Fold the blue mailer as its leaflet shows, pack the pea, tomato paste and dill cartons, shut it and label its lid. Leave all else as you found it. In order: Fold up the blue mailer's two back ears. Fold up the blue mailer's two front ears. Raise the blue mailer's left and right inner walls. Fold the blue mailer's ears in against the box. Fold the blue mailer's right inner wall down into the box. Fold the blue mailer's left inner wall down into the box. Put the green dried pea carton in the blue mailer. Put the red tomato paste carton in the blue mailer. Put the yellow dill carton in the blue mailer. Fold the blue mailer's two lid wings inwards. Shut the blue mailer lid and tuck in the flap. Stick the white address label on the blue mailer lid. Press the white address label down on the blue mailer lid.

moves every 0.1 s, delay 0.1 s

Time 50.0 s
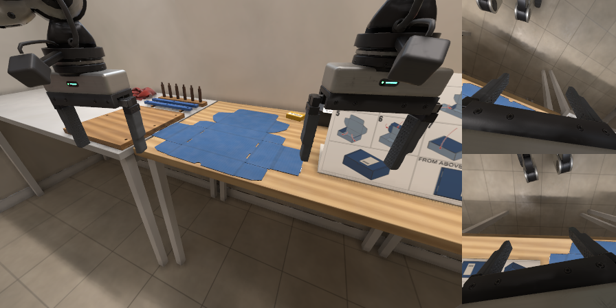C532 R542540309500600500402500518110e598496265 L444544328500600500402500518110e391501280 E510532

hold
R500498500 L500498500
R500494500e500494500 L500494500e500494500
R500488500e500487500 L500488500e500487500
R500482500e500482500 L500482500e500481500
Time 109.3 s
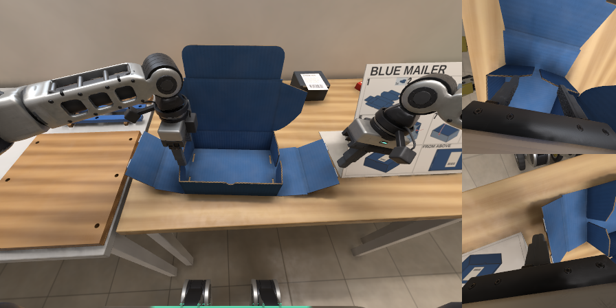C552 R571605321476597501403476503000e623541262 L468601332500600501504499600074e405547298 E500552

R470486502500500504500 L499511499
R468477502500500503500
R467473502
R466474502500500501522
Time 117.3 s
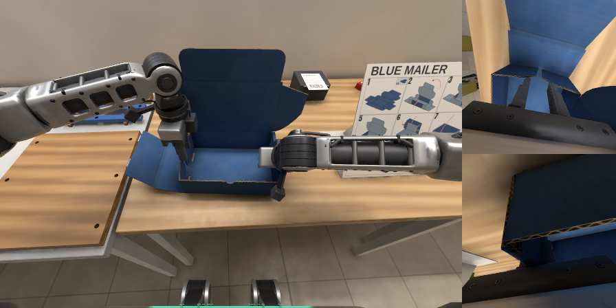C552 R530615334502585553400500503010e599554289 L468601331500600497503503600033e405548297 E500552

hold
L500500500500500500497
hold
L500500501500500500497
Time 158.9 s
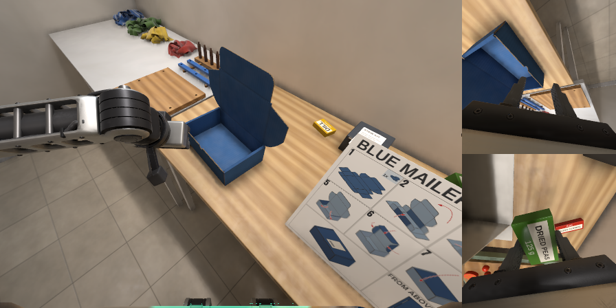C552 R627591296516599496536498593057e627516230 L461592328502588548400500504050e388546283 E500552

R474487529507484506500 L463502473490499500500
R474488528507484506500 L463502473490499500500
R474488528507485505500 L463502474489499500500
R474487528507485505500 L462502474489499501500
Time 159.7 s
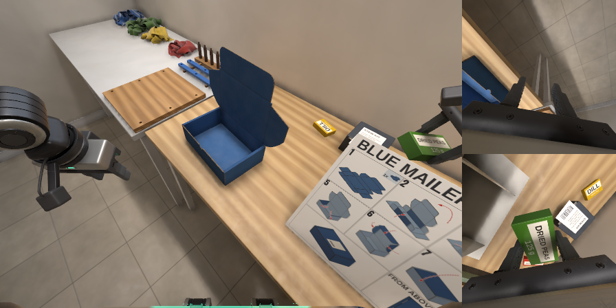C552 R604581321495598520491479597057e628532242 L428593305501598519400501502050e370534250 E500552

R474486524508485506500 L487501491
R474482521507486505500
R470476515505489503500 L500500500
R466470510503493502500
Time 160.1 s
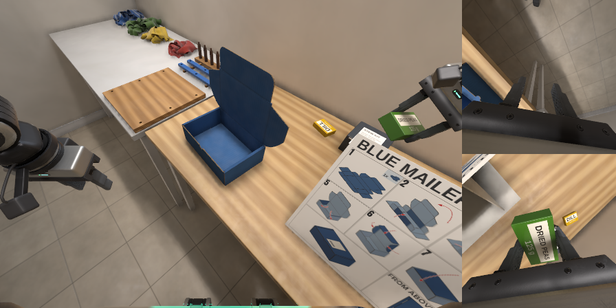C552 R593574331482594528472468590057e626540251 L424594302501599514400501501050e369533247 E500552

R463465503
R461465498500499500500
R457472498e485502535
R452480499e482500537
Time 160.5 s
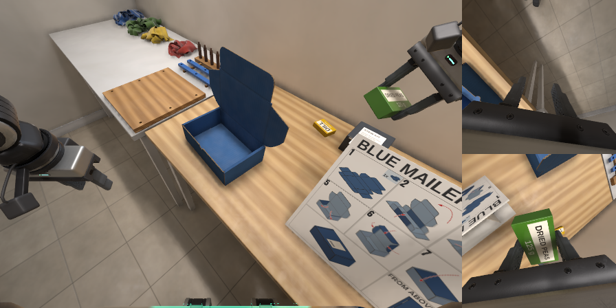C552 R576559332480594529468466588057e620543265 L424594302501599514400500501050e369533247 E500552

R449489500500502500500e481497535
R448497502499502500500e480493534
R447501503499502500500e478492533
R446501503500502500500e473490534
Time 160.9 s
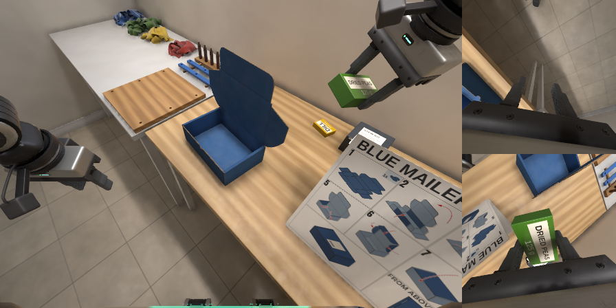C552 R554556333481594528470467590057e611541281 L424594302501599514400500501050e369533247 E500552

R446501502500502500500e472489532
R447501502500502500500
R448501503500502500500
R447501503499502500500
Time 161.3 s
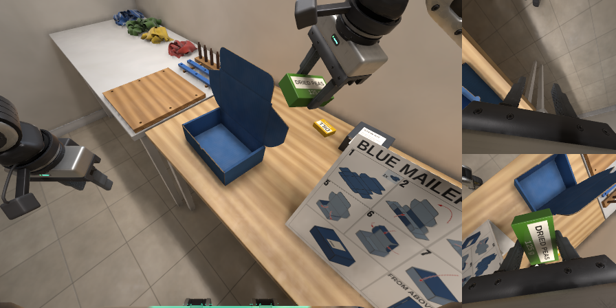C552 R528556334483594529473468591057e597538295 L424594302501599514400500501050e369533247 E500552

R447501503499502500500
R447502503500502500500
R448505503500502500500
R451509505499502500500e458497513
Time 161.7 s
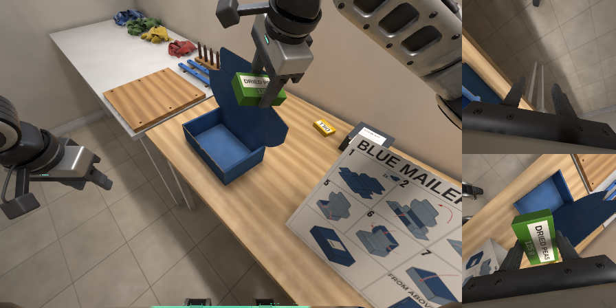C552 R507558336485595528476469592057e576537306 L424594302500599514400500501050e369533247 E500552

R461519507498499497500e463498509
R475530510498495493500
R491540512496491490500
R503546512495489489500
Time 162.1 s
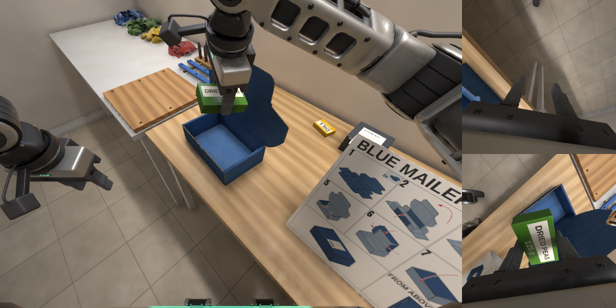C552 R492568339491597525470474592057e563538308 L424594302501599514400500501050e369533247 E500552

R509549513495489489500
R512549513496489489500
R513549513496489488500
R513548512496489488500e489511498
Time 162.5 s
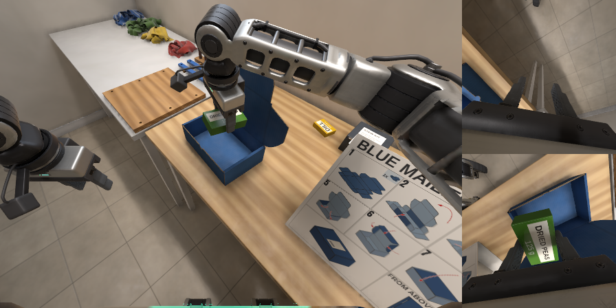C552 R496589345505598517451488587057e559545308 L424594302501599514400500501050e369533247 E500552

R510540511496491491500e489509498
R508530508497493493500e491507498
R505517504
R501505501500499499500
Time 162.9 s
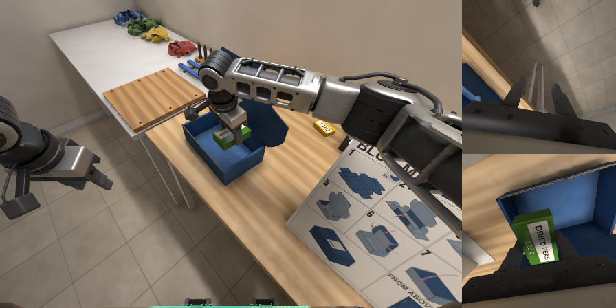C552 R501606349516598512440500580057e555548307 L424594302501599514400500501050e369533247 E500552

R500499500
hold
R500500501
R502510502
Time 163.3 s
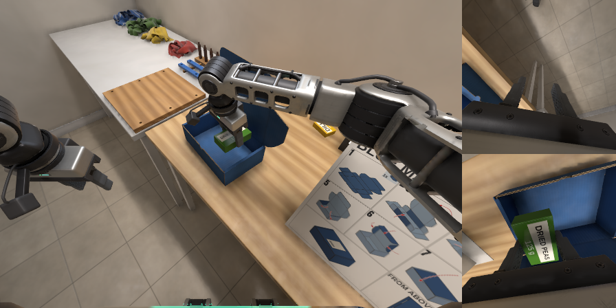C552 R501606349516598513440500580057e555548307 L424594302501599514400500501050e369533247 E500552

R503522502
R503534501
R501539500
R500535500
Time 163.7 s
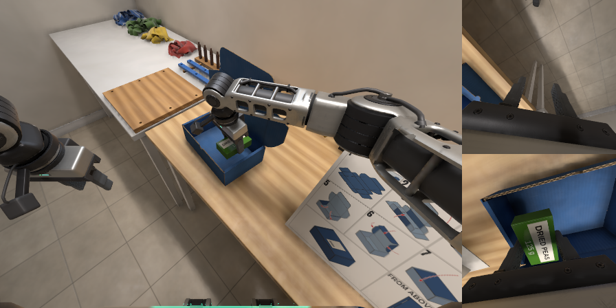C552 R502620350516598512440500580057e553555305 L424594302501599514400500501050e369533247 E500552

R500527500
R500522500
R500520500
R500517499
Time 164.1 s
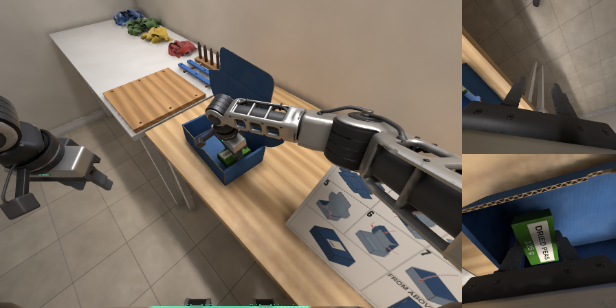C552 R502631350516598512440500580057e550560303 L424594302501599514400500501050e369533247 E500552

R500513500500500500513e495502499
R500507500
hold
hold
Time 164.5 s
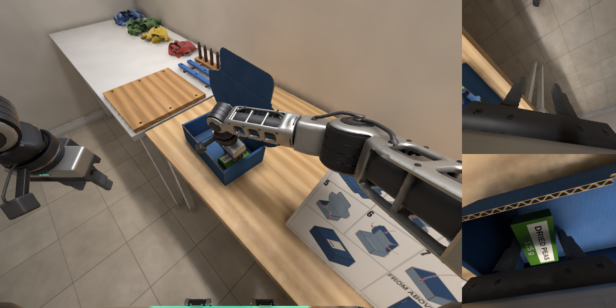C552 R502634350516598513440500580070e549561302 L424594302501599514400500501050e369533247 E500552

hold
hold
R499487500
R499472499
R499460499
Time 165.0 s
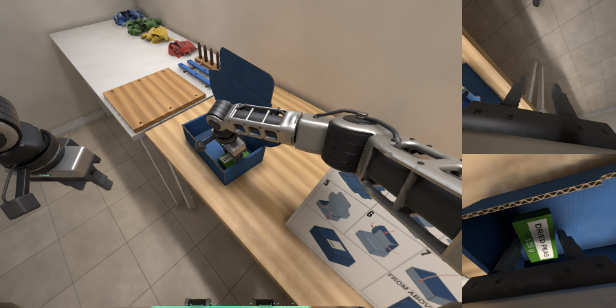C552 R502626350516598513440500580070e551558303 L424594302501599514400501501050e369533247 E500552

R499453499500501500497
R500450497
R505452494500499499500e514477507
R517459488500498499500e527480504
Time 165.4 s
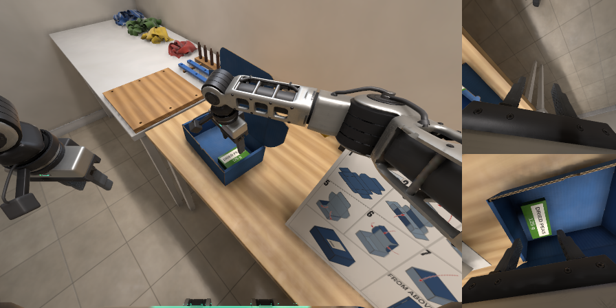C552 R502607348516598513440499580067e557550307 L424594302501599514400501501050e369533247 E500552

R530467482499497500500e539486500
R537472480499496500500e544488496
R539474479500496500500
R538474479499496500500
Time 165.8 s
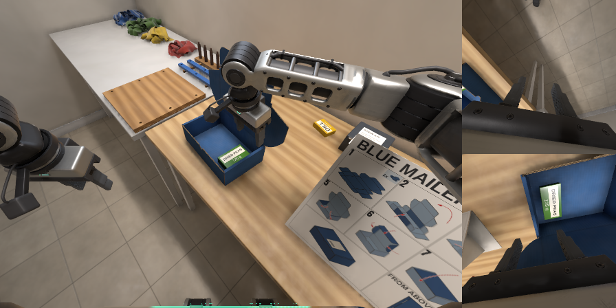C552 R517594340515598514435499576067e575544305 L424594302501599514400501501050e369533247 E500552

R538475479499496500500e540483488
R539474479500497499500e541478485
R539474478499497499500e539480482
R538474479499496500500e537478479
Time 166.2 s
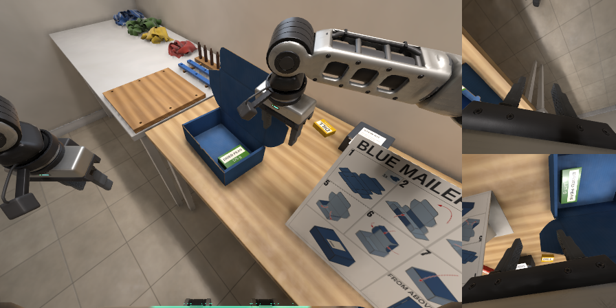C552 R533582330515598515431499573067e593536298 L424594302501599514400501501050e369533247 E500552

R539474479499496500500e538476475
R539474479499496500500e536482471
R538474479499496500500e533488469
R538474479499496500500e531489466
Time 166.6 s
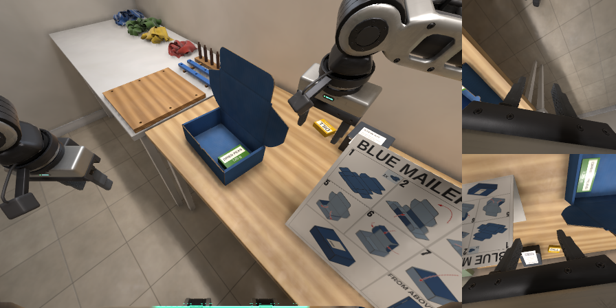C552 R550571321514598516427499568067e608528286 L424594302501599514400501501050e369533247 E500552

R539474479500497500500
R540475479500497499500
R540478480499496499500
R543485482499496500500
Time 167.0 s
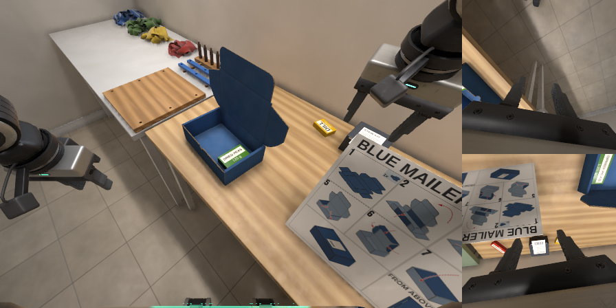C552 R567559312513598516423500564067e620525268 L424594302501599514400501501050e369533247 E500552

R546494485500496500500
R548506488500495500500
R547515492499495500500
R545522495499496499500
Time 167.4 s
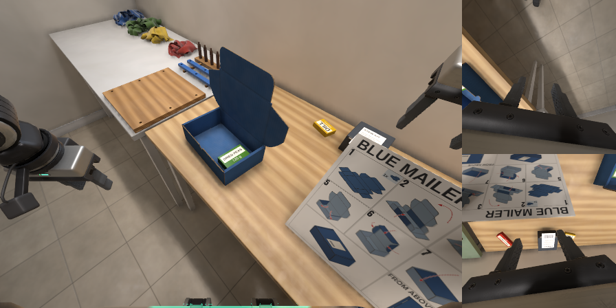C552 R588561306511598517419499558067e628527246 L424594302501599514400501501050e369533247 E500552

R543526497500496499500
R543527498500496500500
R543527497500496500500
R543527497501496499500
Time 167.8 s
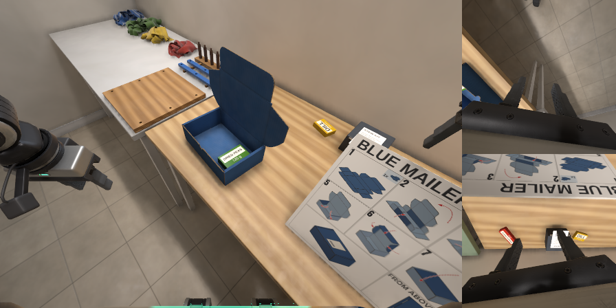C552 R607573305510598517415500553067e628528229 L424594302501599514400501501050e369533247 E500552

R543527498501496499500
R543528498500496500500
R543528497500497500500
R543527497500497500500
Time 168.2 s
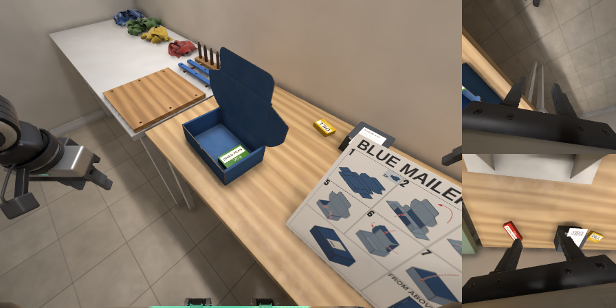C552 R626585303509598518413499549067e627527222 L424594302501599514400501501050e369533247 E500552

R543526498500496499500
R542527498500496499500
R542527498500496500500
R542527498500496500500
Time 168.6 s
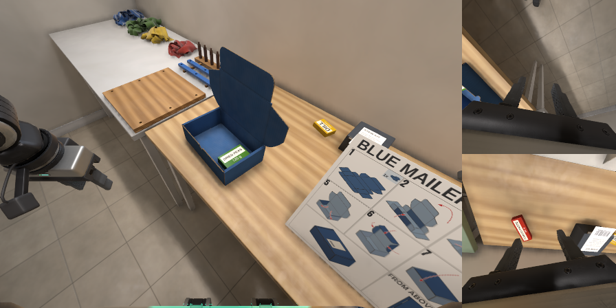C552 R645597302508598519410500543067e628527223 L424594302501599514400501501050e369533247 E500552

R541527497500496500500
R535523498500497499500
R527517499501497499500
R515508500
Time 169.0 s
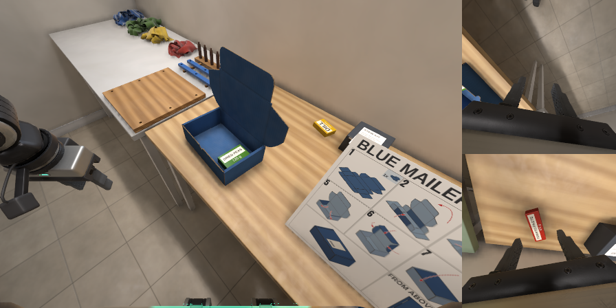C552 R660607301508598519408500539067e628528229 L424594302501599514400500501050e369533247 E500552

R505502500
hold
hold
R501509505
R503520510
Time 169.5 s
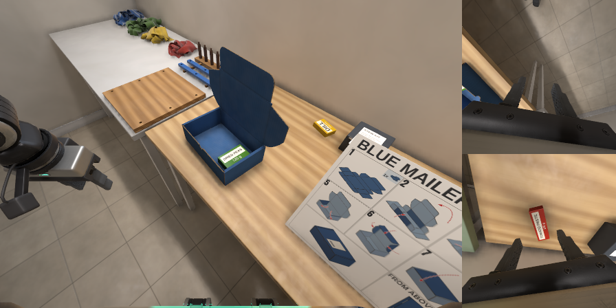C552 R661608302508598520408500538067e628529231 L424594302501599514400500501050e369533247 E500552

R504529515
R506533516500499500500
R505532513
R503529509
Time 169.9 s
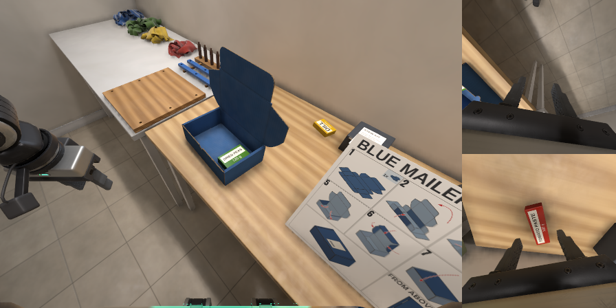C552 R663621308507598520407499537067e628534243 L424594302501599514400500501050e369533247 E500552

R501526504e497508519
R500523501
R501518501
R500515499
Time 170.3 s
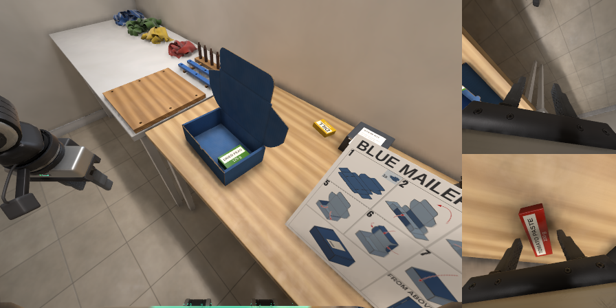C552 R664632309508598520407500537067e627538249 L424594302501599514400500501050e369533247 E500552

R500507500
R500502500
hold
R500500500499500500497
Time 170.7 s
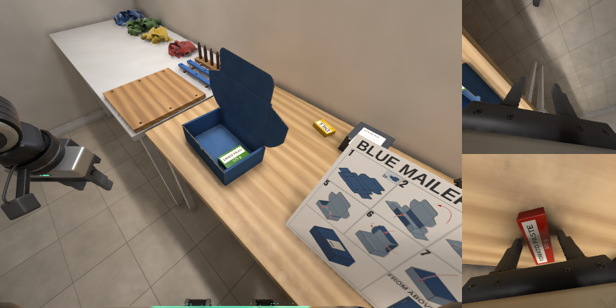C552 R664635309508598520407500537067e626539250 L424594302501599514400500501050e369533247 E500552

hold
R500500500500500500500
R500500500500500500497
hold
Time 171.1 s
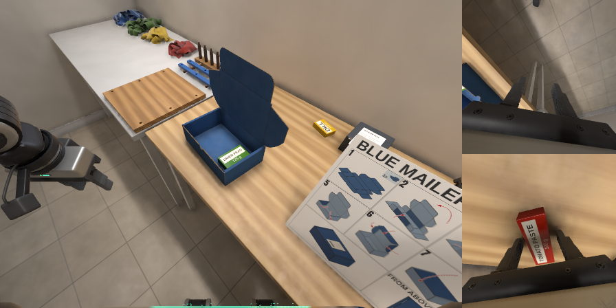C552 R664635309508598519407500537061e626539251 L424594302501599514400500501050e369533247 E500552

R500500500500500500497
hold
R500500500500500500497
hold
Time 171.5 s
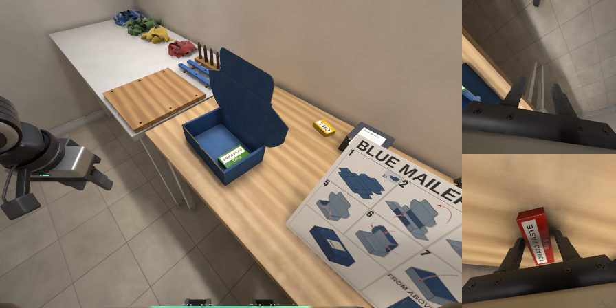C552 R664635309508598519407500537055e626539251 L424594302501599514400500501050e369533247 E500552

R500500500500500500497
hold
R500500500500500500497
hold
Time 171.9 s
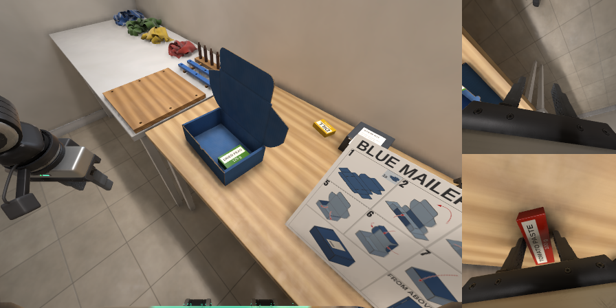C552 R664635309508598519407500537049e626539251 L424594302501599514400500501050e369533247 E500552

R500500500500500500497
hold
R500500500500500500497
hold
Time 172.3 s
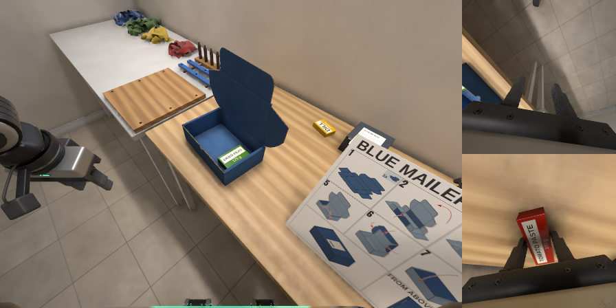C552 R664635309508598519407500537043e626539251 L424594302501599514400500501050e369533247 E500552

R500500500500500500497
hold
R500500500500500500497
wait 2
R500498500
R500491500
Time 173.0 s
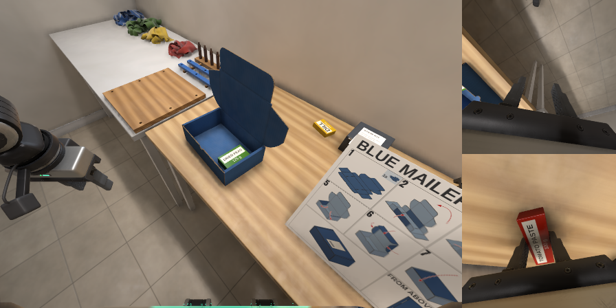C552 R664635309508598519407500537039e626539251 L424594302501599514400500501050e369533247 E500552

R500481500
R500472500
R500466500
R500464500
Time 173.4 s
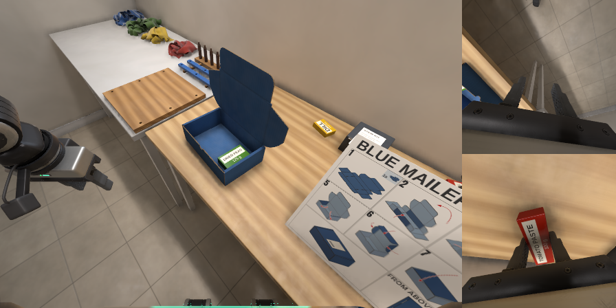C552 R664626309508598519407500537039e628535245 L424594302501599514400500501050e369533247 E500552

R500465500
R500470500
R500477500
R500488500
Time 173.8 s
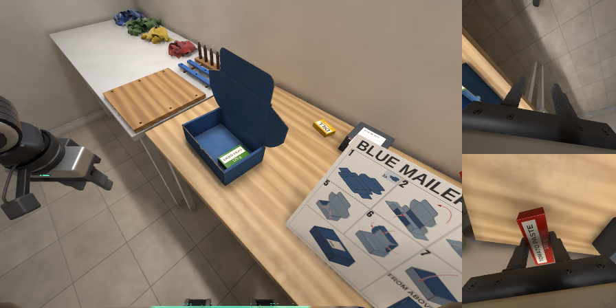C552 R664612309508598519407500537039e628531239 L424594302501599514400500501050e369533247 E500552

hold
hold
hold
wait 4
R492491497501501500500
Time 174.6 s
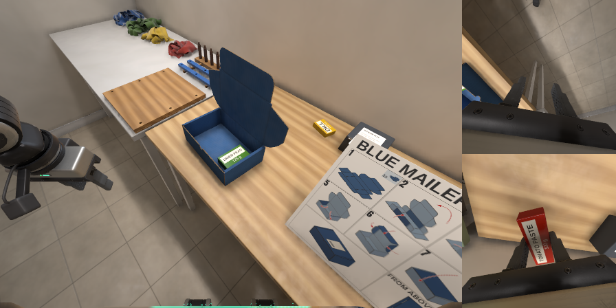C552 R664610309508598519407500537039e628531239 L424594302501599514400500501050e369533247 E500552

R484480493502502499500
R479470489503502498500e500495468
R475465488503503499500e499496465
R473462487503504499500e497498468
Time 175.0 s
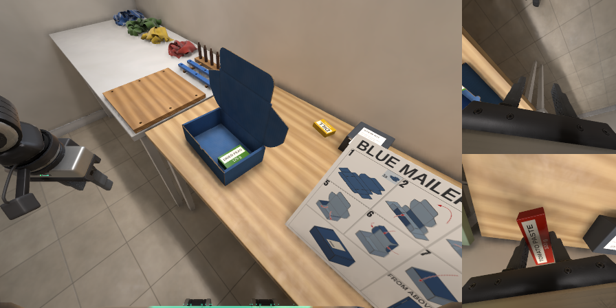C552 R657600306510597522408500540039e628528226 L424594302501599514400500501050e369533247 E500552

R472462487502503499500
R472463487502503499500
R472463487503504499500
R472463487503503499500
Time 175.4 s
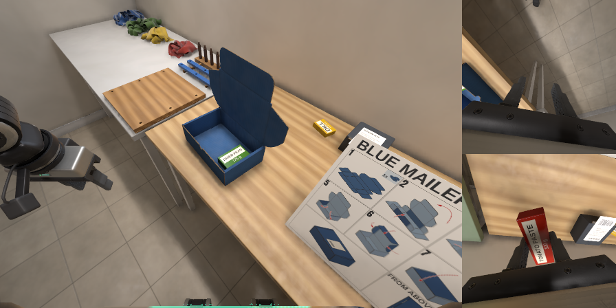C552 R645584300513596525411501545039e625528214 L424594302501599514400500501050e369533247 E500552

R472462487503503499500
R472462487502503499500e496504486
R471463487502503499500
R472463488503504499500
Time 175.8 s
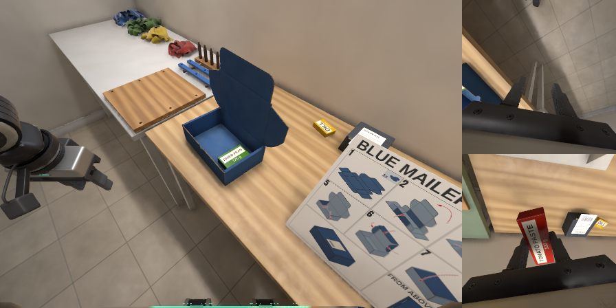C552 R632568295517594529413501549039e623529207 L424594302501599514400500501050e369533247 E500552

R472463487503503499500
R472462487502503499500
R471462487502503499500
R471462488503503499500
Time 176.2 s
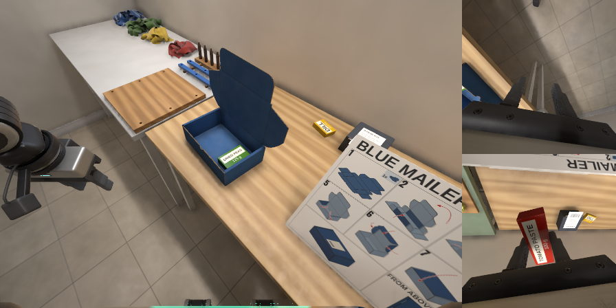C552 R620551289521592532416501554039e623529207 L424594302501599514400500501050e369533247 E500552

R472463488503503499500e504490511 Le499500500
R477469490502503500500e502484507
R482477492501502500500e501485506
R489487496e501491504
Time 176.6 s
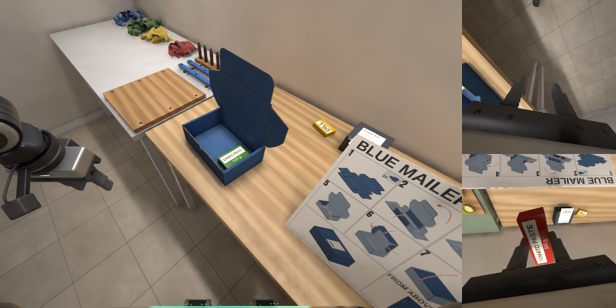C552 R609537284525591534419500558039e624524210 L424594302501599514400500501050e369533247 E500552

hold
hold
hold
B499500501
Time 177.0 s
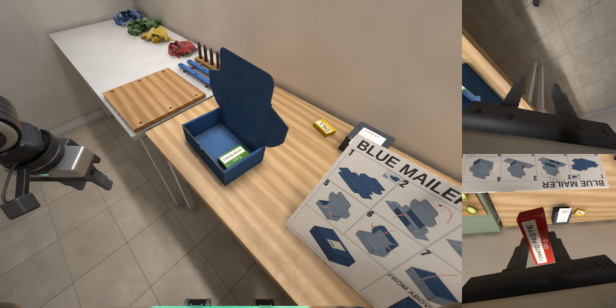C552 R607535283525591534419500558039e624523211 L424594302501599514400500501050e369533247 E500552

B493500509
B483500525
R499499499 L499499498 B471499542
B462498554
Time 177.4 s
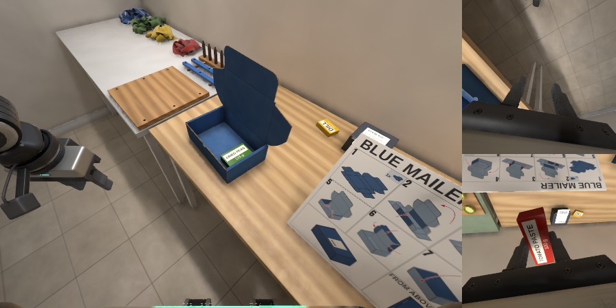C552 R607535283524591534419500558039e624523211 L424594302501599514400500501050e369533242 E500552

R499499499 B456497562
L500500499 B454497565
B456498563
B462498555
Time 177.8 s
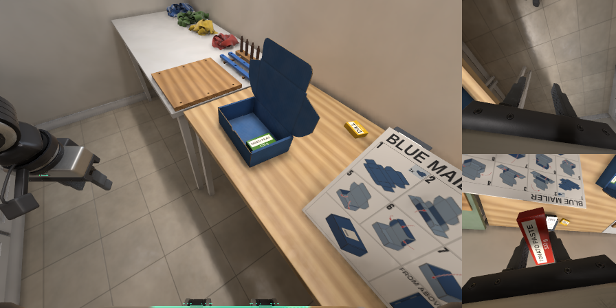C552 R607535284524591534419500558039e625523212 L423594302501599514400501501050e369533241 E500552

B471499543
B482499527
R501500501 L501500502 B494500511
R501500500 B505500506
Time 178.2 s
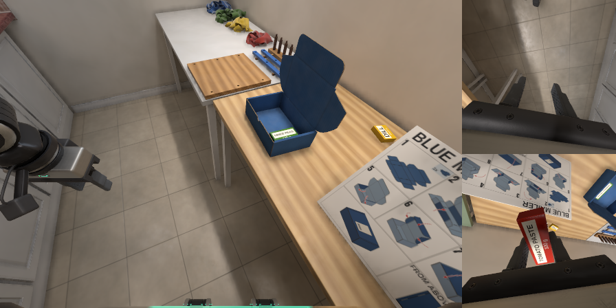C552 R607534284524591534419500558039e624523212 L423594302501599515400501501050e369533247 E500552

L501501502 B516500512
B525500523
R499500503 B533501532
L499500501 B541502540
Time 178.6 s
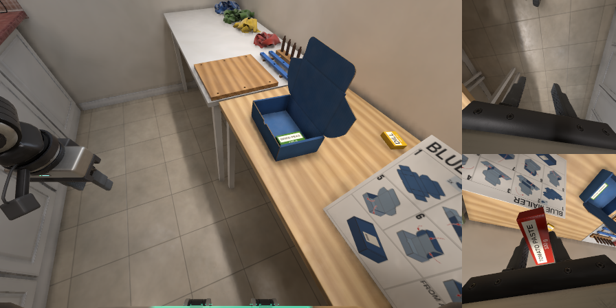C552 R607534283524591534419500558039e624523215 L424594302501599515400500501050e369533247 E500552

L499500500 B549502547
R500500502 B555503553
B560503558
B564504562
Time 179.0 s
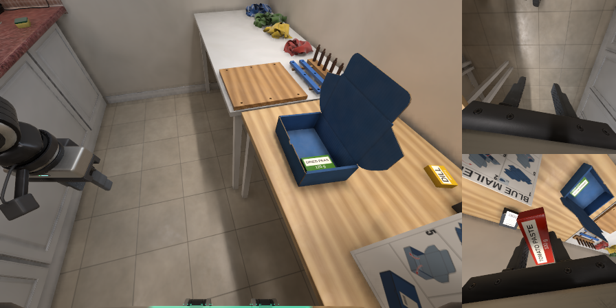C552 R607535284524591534419500558039e624523218 L424594302500599514400500501050e368533247 E500552

B567504565
L499501500 B568504566
B567504565
B565504564
